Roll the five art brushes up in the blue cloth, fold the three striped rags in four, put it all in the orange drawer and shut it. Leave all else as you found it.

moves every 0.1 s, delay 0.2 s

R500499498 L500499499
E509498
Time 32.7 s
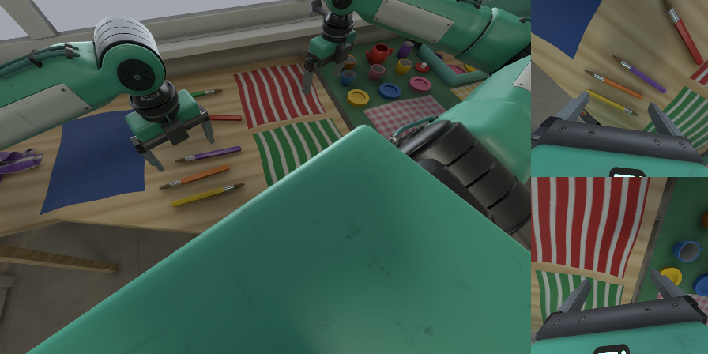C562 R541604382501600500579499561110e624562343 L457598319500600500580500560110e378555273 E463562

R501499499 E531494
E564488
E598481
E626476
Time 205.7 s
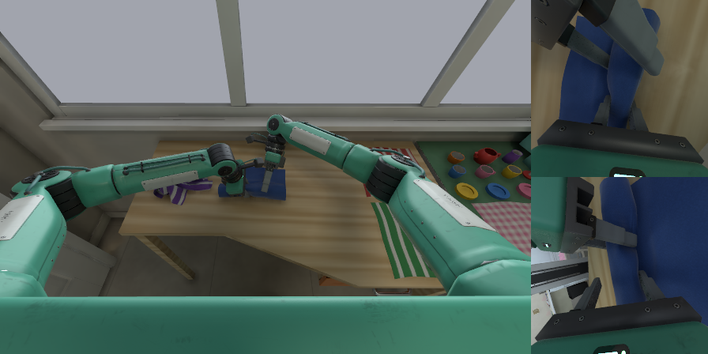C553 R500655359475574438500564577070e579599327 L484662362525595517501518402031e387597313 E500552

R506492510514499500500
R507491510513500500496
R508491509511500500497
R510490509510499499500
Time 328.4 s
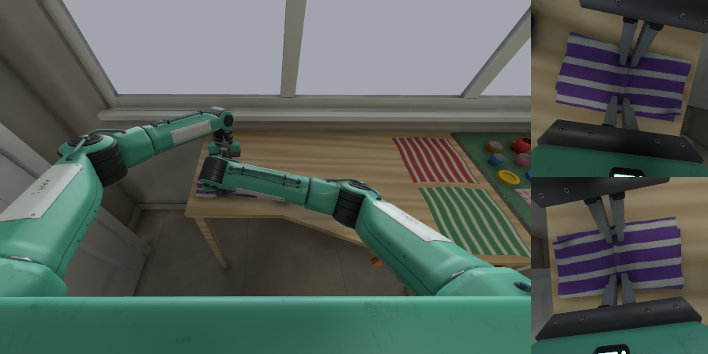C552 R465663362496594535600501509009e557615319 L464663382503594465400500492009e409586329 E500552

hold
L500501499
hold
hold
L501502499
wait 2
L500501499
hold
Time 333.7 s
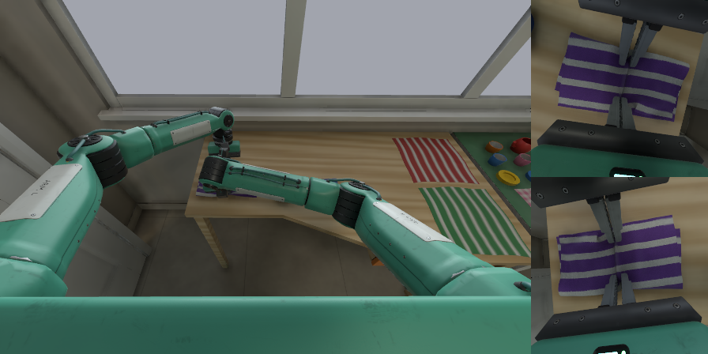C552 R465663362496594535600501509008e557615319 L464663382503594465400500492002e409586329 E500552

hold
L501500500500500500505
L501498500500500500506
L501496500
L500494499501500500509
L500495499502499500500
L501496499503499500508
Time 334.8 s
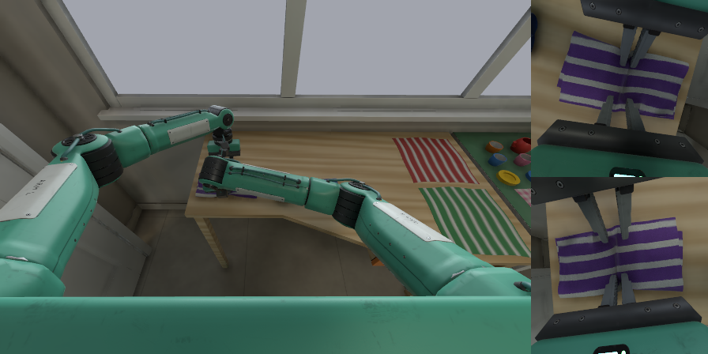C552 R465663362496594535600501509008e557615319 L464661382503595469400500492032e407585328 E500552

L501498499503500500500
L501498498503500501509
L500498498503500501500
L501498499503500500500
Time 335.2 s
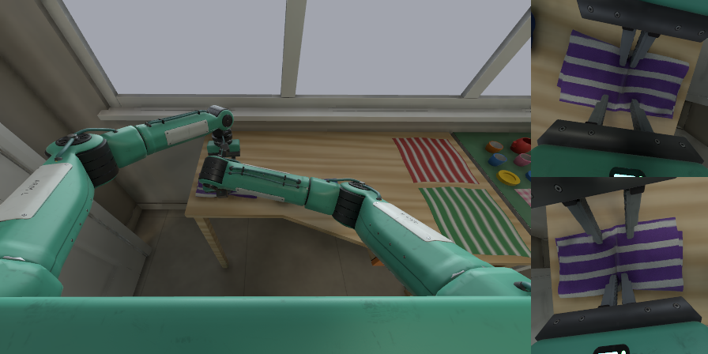C552 R465663362496594535600501509008e557615319 L464660382502596473400500492050e405584327 E500552

L501500499502499500500
L501501499
L500503499
L500503499
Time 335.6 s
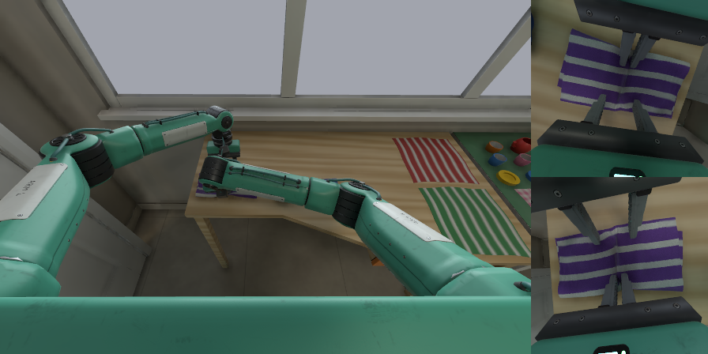C552 R465663362496594535600501509008e557615319 L464660381502597476400500491050e403584327 E500552

L501503499
L501503499
L501503499
L501503498
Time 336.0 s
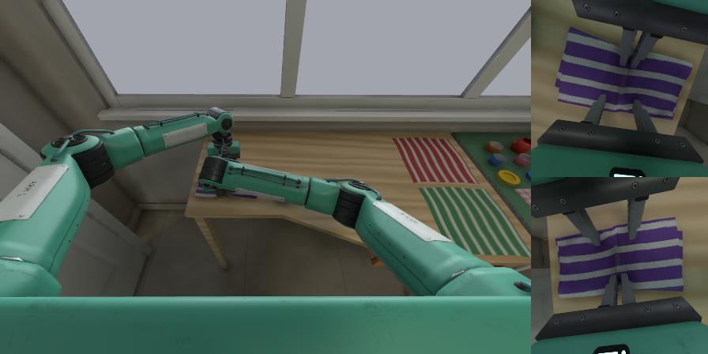C552 R465663362496594535600501509008e557615319 L464662381502597476400500491050e404585327 E500552

hold
hold
hold
hold
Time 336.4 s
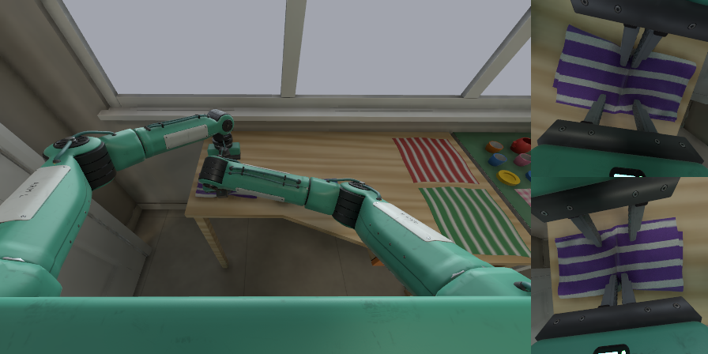C552 R465663362496594535600501509008e557615319 L464663381502597476400500491050e404585327 E500552

L500501499
L500502499
L500502499
L500503499
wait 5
L500503499500500500496
hold
L500503499500500500497
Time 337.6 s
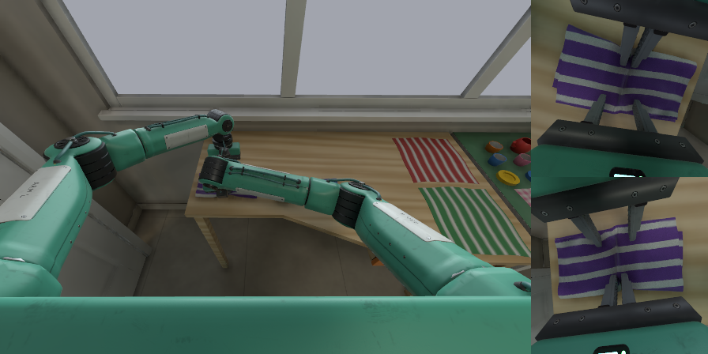C552 R465663362496594535600501509008e557615320 L464663382502597476400500491047e404586327 E500552

hold
L500503499500500500497
hold
L500503498500500500496
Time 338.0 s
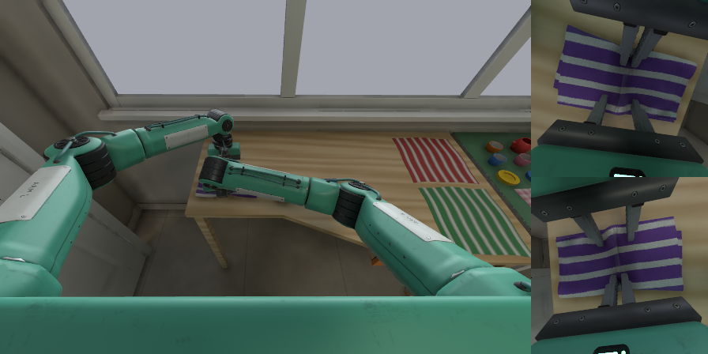C552 R465663362496594535600501509008e557615320 L464663382502597476400500491042e404586327 E500552

hold
L501503498500500500497
hold
L500503498500500500497
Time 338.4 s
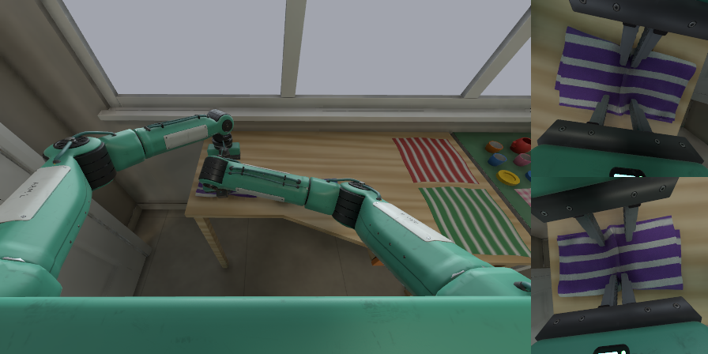C552 R465663362496594535600501509008e557615320 L464663382502597476400500491036e404586327 E500552

hold
L500503498500500500496
hold
hold
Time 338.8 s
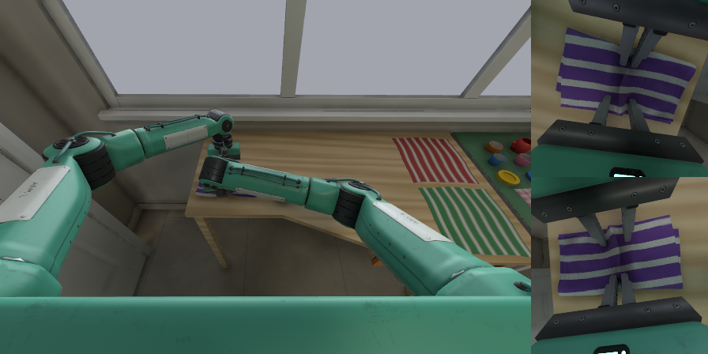C552 R465663362496594535600501509008e557615320 L464663382502597477400500491030e403586327 E500552

hold
L501503498499500501495
hold
L501503498500500500500
hold
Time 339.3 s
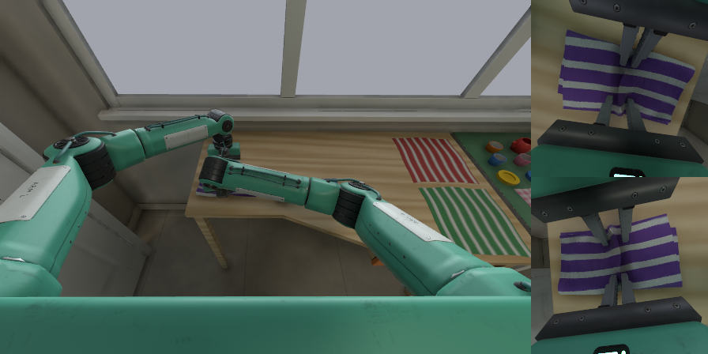C552 R465663362496594535600501509008e557615320 L464663381502597476400500491025e404586327 E500552

L500503498500500500496
hold
hold
hold
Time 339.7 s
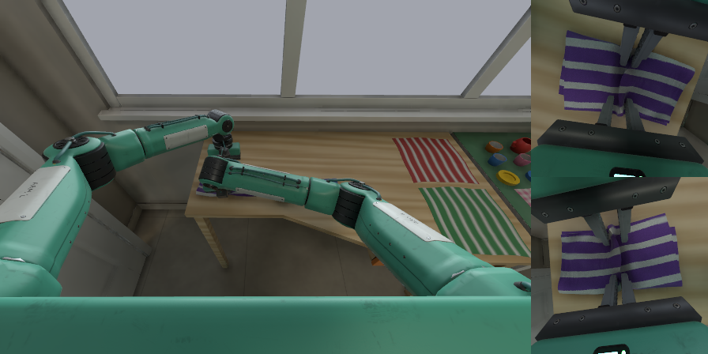C552 R465663362496594535600501509008e557615320 L464663381502597477400500491022e404586327 E500552

L500503498500500500495
hold
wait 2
L500504497499500500495
hold
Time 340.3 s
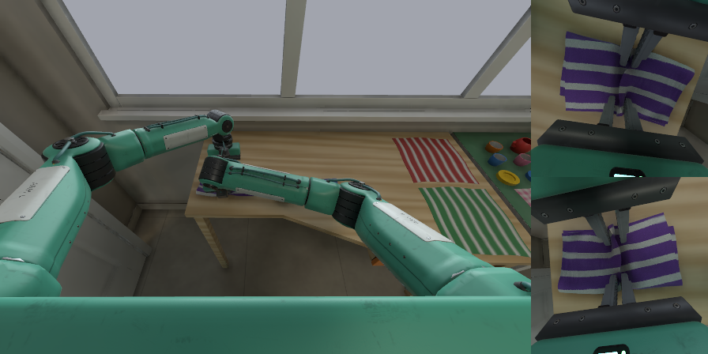C552 R465663362496594535600501509008e557615320 L464663381502597477400500491018e403586327 E500552

L501503497499500500495
hold
L501503498500500501497
hold
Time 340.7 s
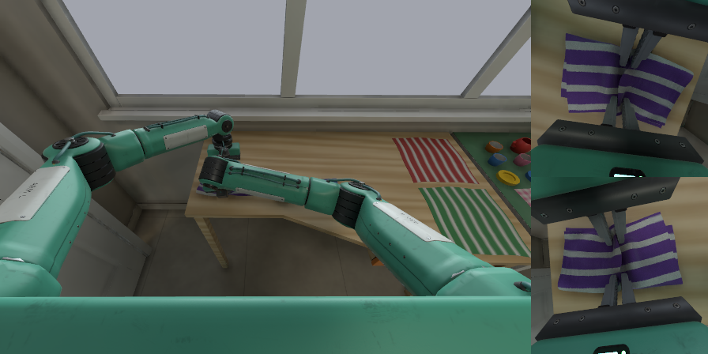C552 R465663362496594535600501509008e557615320 L464663381502597476400500491010e403586327 E500552

L500504498
L500503498
hold
hold
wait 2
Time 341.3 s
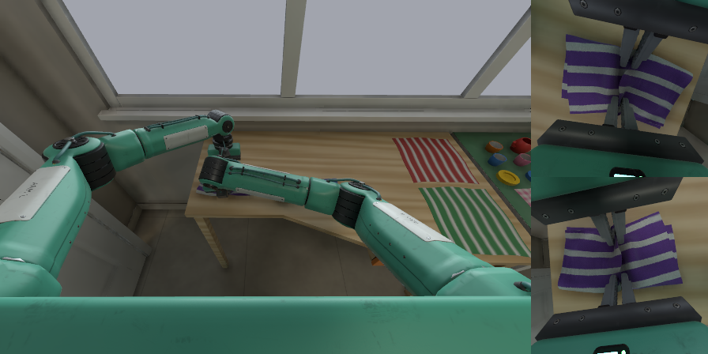C552 R465663362496594535600501509008e557615320 L464663381502597477400500491007e403586327 E500552

hold
hold
L500504498
hold
L500503498
hold
hold
hold
hold
hold
hold
hold
L500504498
hold
L500503498
hold
hold
hold
hold
hold
hold
hold
L500504498
hold
L500503498
hold
hold
hold
hold
hold
hold
L500504498
hold
L500503498
hold
hold
hold
hold
hold
hold
hold
L500504498
hold
L500503498
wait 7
R501501499
R501500499 L500501498
R501499499 L500500498
R501498499 L500499498
R501496499 L500498499
R501494499 L500495499
R501492500 L501492499
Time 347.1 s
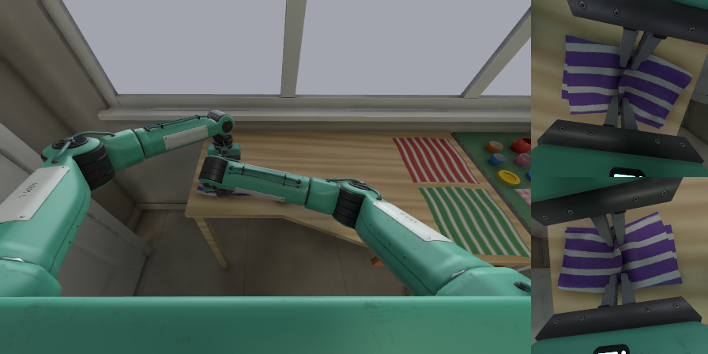C552 R465663361496594535600501509008e557615319 L464663380502597476400500491007e403586326 E500552

R501490500500500500495 L501490499500500500495
R500488499 L501488499
R500487499 L500487499
R500486499 L500486499
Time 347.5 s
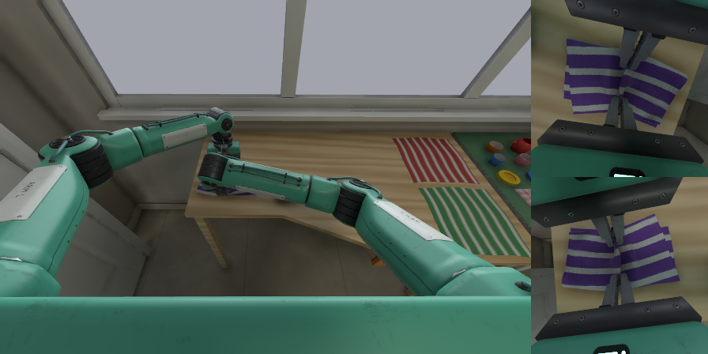C553 R465659362497594534600500509003e557613320 L464659380502597476400500491004e402584326 E500552

R501487499 L500487499
R501489499 L501488499
R501492499 L501491499
R500494499 L501494500
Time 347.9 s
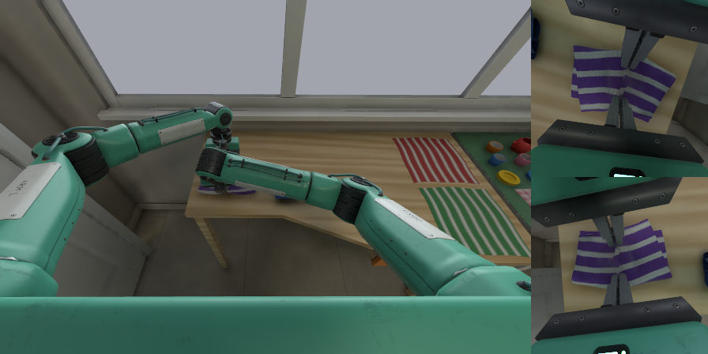C553 R465655362496594535600500509003e557612321 L464655380502597476400500491004e401582326 E500552

L501497499
R501498499 L501498499
hold
hold
